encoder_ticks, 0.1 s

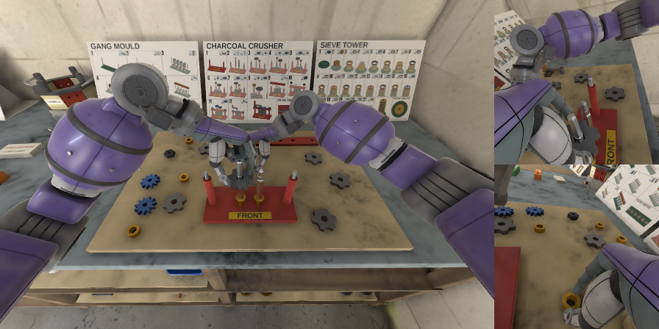R joints 96 28 -64 78 94 -68 -14, 557 -14 30, -30 17 -94, 51 86 -1, 10, tips 15 30 124, 16 65 125, 7 44 71, -10 40 63. L joints 81 30 -34 114 83 -90 11, 432 17 127, -29 -19 -94, -50 87 -3, 24, tips 15 -21 124, 15 -74 126, 6 -45 62, -11 -43 56. Torso joints 365. Base. Head 0 45. Camera 187 0 406, 71 0 -71, 0 -100 0
3145,2370,1325,2931,3113,1276,1894,10,15,30,124,16,65,125,7,44,71,-10,40,63,2971,2386,1656,3350,2990,1022,2176,24,15,-21,124,15,-74,126,6,-45,62,-11,-43,56,365,0,0,2048,2047,2561

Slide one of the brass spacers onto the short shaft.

3150,2371,1327,2934,3114,1272,1898,0,16,39,122,17,54,122,7,44,69,-10,40,61,2930,2394,1645,3350,2965,1049,2147,8,15,-32,122,16,-62,124,6,-44,63,-11,-43,56,365,0,0,2048,2047,2561
